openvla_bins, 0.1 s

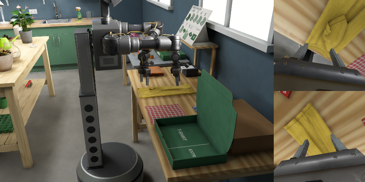R 314 -68 1959, 17 90 40, -26 43 -86, 74. L 59 -69 1993, 3 91 41, 50 34 -79, 74. Base. Camera 1658, -2 -91 -41

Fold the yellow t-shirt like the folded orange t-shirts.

120 128 123 129 138 137 164 128 125 131 128 117 123 164 128 128 128
